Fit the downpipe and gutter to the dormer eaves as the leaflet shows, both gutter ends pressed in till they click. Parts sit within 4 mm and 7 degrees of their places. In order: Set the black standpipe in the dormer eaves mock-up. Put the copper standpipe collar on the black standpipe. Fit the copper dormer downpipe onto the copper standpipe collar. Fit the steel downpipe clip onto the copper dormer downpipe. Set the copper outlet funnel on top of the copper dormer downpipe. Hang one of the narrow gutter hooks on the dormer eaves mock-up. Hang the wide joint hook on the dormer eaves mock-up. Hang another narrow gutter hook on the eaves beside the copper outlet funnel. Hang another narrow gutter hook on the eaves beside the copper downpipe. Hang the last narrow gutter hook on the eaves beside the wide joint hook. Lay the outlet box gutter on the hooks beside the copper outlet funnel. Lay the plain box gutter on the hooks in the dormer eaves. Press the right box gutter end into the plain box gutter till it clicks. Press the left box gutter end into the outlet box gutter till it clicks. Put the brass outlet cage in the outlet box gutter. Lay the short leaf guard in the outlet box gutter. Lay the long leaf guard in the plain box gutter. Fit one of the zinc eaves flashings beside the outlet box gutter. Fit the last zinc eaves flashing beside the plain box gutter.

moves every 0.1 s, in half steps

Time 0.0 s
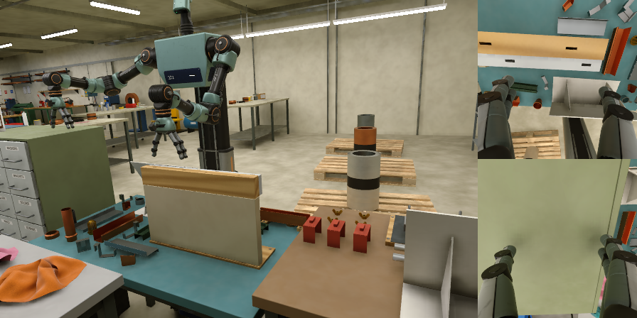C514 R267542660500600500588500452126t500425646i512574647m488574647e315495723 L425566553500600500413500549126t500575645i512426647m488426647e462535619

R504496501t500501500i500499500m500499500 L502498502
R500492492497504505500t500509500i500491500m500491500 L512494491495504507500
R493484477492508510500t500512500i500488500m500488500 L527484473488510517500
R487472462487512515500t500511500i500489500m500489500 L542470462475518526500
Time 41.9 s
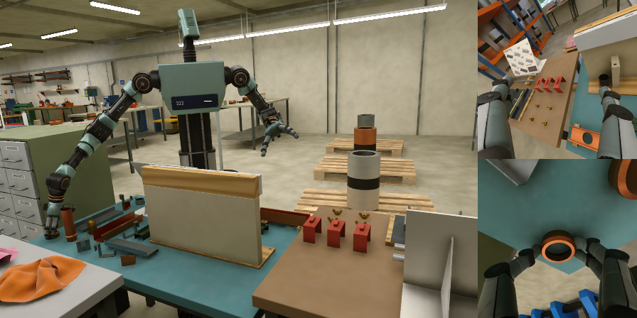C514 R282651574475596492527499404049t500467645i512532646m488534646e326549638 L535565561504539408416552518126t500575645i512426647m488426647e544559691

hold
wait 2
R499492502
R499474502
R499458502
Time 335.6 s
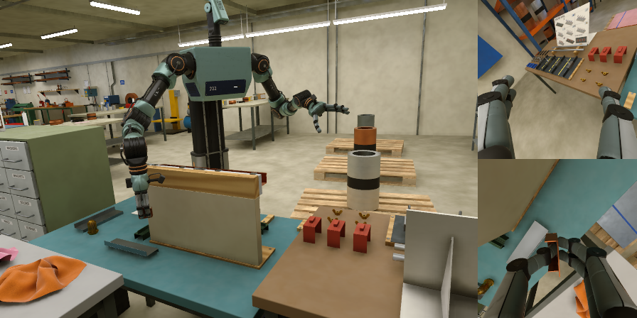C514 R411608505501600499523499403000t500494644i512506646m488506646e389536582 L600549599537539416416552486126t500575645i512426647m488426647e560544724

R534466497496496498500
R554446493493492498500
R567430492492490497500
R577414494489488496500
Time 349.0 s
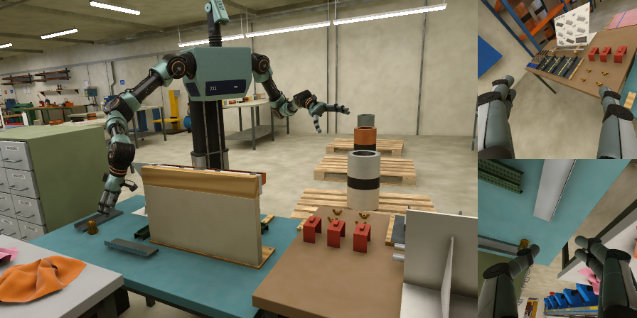C514 R367611531460591509491506401054t500463646i512535647m488535647e368524594 L600549599537539416415552486126t500575645i512426647m488426647e560544723

R423554577498524510500
R425552578499524508500
R426548580498522507500
R426544582498522507500
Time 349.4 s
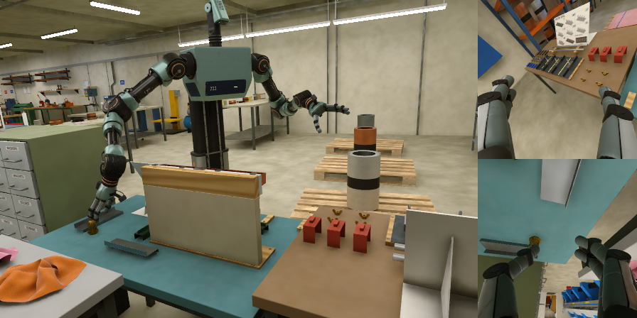C514 R352622547456589515474504403054t500463646i512535647m488535647e364523601 L600549599537539416415552486126t500575645i512426647m488426647e560544723

R423540585501522507500
R423536588501522507500
R424530587499520508500
R435520575498518507500
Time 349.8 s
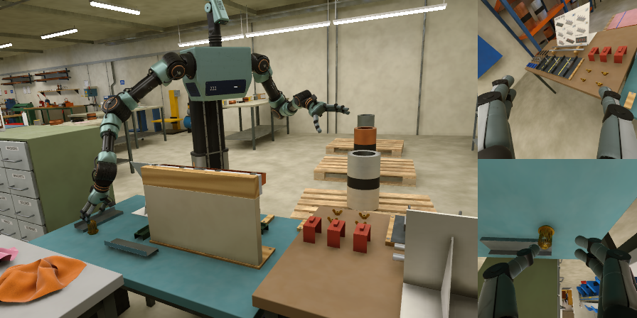C514 R337629562455587522461503408054t500463646i512535647m488535647e362523607 L600549599537539416415552486126t500575645i512426647m488426647e560544723

R452512557500514506500
R469506537500508503500
R481504524500504503500
R486500517500504503500
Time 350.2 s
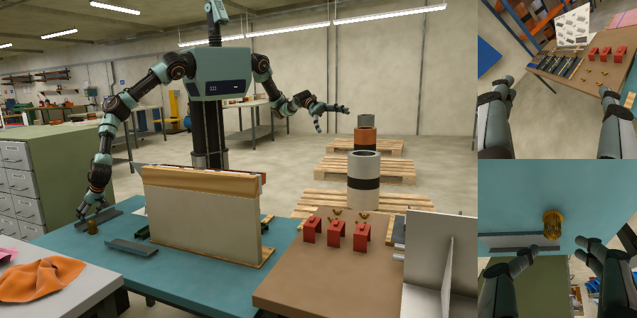C514 R328632573454585525453501412054t500463646i512535647m488535647e361522610 L600549599537539416415552486126t500575645i512426647m488426647e560544723

R487500516500504503500
R492500512
hold
hold
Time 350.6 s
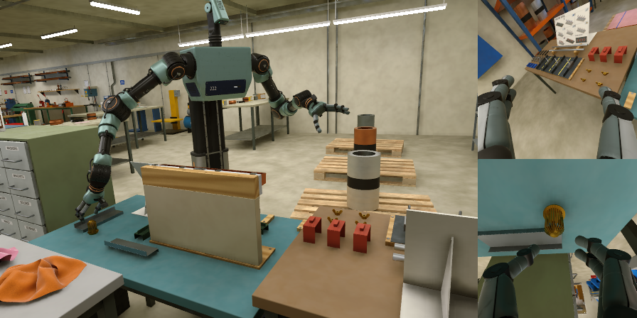C514 R326633575453585526452500413054t500463646i512535647m488535647e360522611 L600549599537539416415552486126t500575645i512426647m488426647e560544723

hold
R500498500
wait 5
R504498502
hold
hold
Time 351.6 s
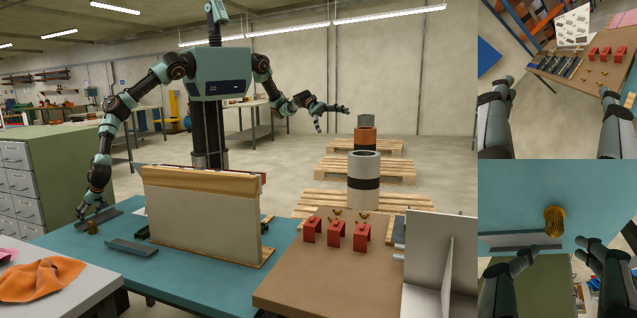C514 R326633575453585526452500412054t500463646i512535647m488535647e360522611 L600549599537539416415552486126t500575645i512426647m488426647e560544723

hold
R505516503t500502500i500498500m500498500
R511532506499502498500t500511498i500492499m500492499
R514542507t500503500i500497500m500498500
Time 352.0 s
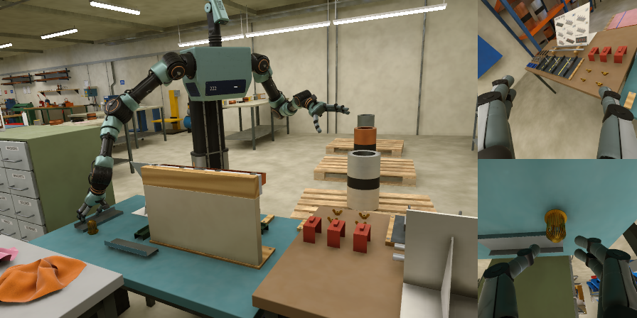C514 R327635575454585526451500413053t500464646i512535647m488535647e363526611 L600549599537539416415552486126t500575645i512426647m488426647e560544723

R507540505t500513497i500490498m500490498
R504536502t500498501i500501500m500501500
R501526502m500501500
R501514502
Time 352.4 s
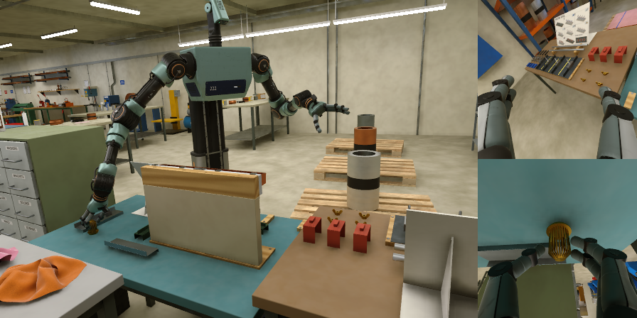C514 R328644576454585526451500413041t500470645i512529646m488529646e369534610 L600549599537539416415552486126t500575645i512426647m488426647e560544723

hold
hold
Rt500504500i500496500m500496500
Rt500505500
Rt500505500i500496500m500496500
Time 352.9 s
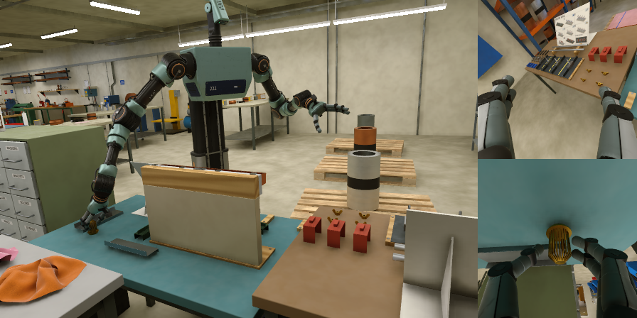C514 R328644576454585526451500413040t500471646i512529646m488529646e370534610 L600549599537539416415552486126t500575645i512426647m488426647e560544723

Rt500505500i500496500m500496500
Rt500505500i500496500m500496500
Rt500505500i500496500m500496500
Rt500505500i500496500m500496500
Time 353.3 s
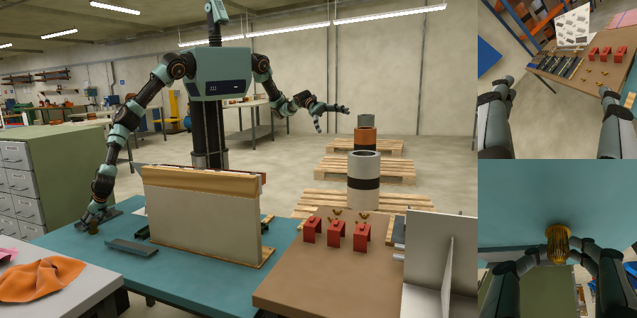C514 R328644576454585526451500413032t500476646i512525646m488525646e370534610 L600549599537539416415552486126t500575645i512426647m488426647e560544723

Rt500500499i500496500m500501500
Ri500496500
Rt500506498i500497499m500496499
Rt500516495i500492497m500489497
